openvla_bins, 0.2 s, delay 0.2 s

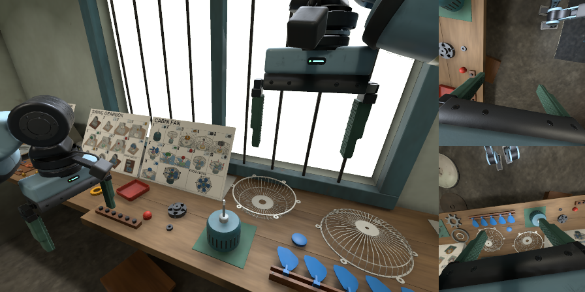R 114 -5 282, 0 91 40, -95 -12 27, 110. L -273 149 395, 0 91 41, -46 36 -81, 110. Base. Head 17 24. Camera 1302, 0 -91 -40

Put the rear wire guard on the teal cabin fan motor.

128 128 128 128 128 128 255 128 128 128 128 128 128 255 147 154 125 128 128
